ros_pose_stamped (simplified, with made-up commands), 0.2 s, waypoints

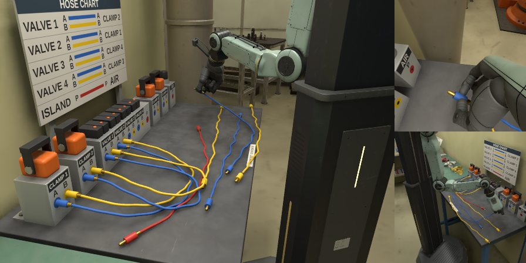R 540 181 95, 7 51 -86, 69 -64 -33, 0, tips 20 46 127, 25 72 130, 8 54 76, -14 52 68. Base. Camera -693 541 462, 89 -25 -39, -27 -96 0
pose: {position: {x: 0.5399, y: 0.1809, z: 0.0950}, orientation: {x: -0.896, y: -0.352, z: -0.130, w: 0.236}}
gripper: {position: 0.0000}
thumb: {thumb_x: 0.0203, thumb_y: 0.0463, thumb_z: 0.1270}
index: {index_x: 0.0248, index_y: 0.0722, index_z: 0.1300}
middle: {middle_x: 0.0078, middle_y: 0.0535, middle_z: 0.0763}
ring: {ring_x: -0.0136, ring_y: 0.0515, ring_z: 0.0677}
base: {forward: 0.0000, left: 0.0000, turn_left: 0.000}

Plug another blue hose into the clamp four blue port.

pose: {position: {x: 0.5334, y: 0.2289, z: 0.0722}, orientation: {x: -0.861, y: -0.425, z: -0.089, w: 0.263}}
thumb: {thumb_x: 0.0251, thumb_y: 0.0661, thumb_z: 0.1152}
index: {index_x: 0.0284, index_y: 0.0514, index_z: 0.1174}
middle: {middle_x: 0.0078, middle_y: 0.0530, middle_z: 0.0770}
ring: {ring_x: -0.0136, ring_y: 0.0508, ring_z: 0.0680}
